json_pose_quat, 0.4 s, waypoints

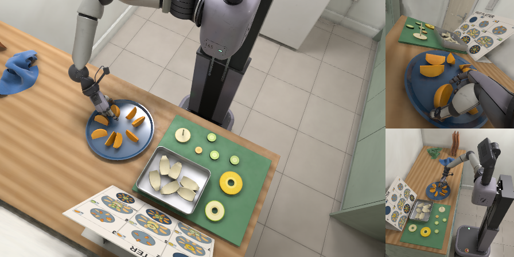R 423 -280 24, -29 29 -91, 71 70 0, 47, tips 13 -2 105, 13 80 105, 5 37 62, -8 34 55. Base. Camera 800 160 1016, -42 -11 -90, -44 89 10
{"arm": {"position": [0.423, -0.280, 0.024], "rotation": [0.194, -0.377, -0.902, -0.078], "gripper": 0.047, "thumb": [0.013, -0.002, 0.105], "index": [0.013, 0.080, 0.105], "middle": [0.005, 0.037, 0.062], "ring": [-0.008, 0.034, 0.055]}, "base": [0.000, 0.000, 0.000]}

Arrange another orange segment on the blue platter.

{"arm": {"position": [0.429, -0.271, 0.058], "rotation": [0.096, -0.447, -0.888, -0.051], "gripper": 0.049, "thumb": [0.013, -0.002, 0.104], "middle": [0.005, 0.036, 0.061]}}
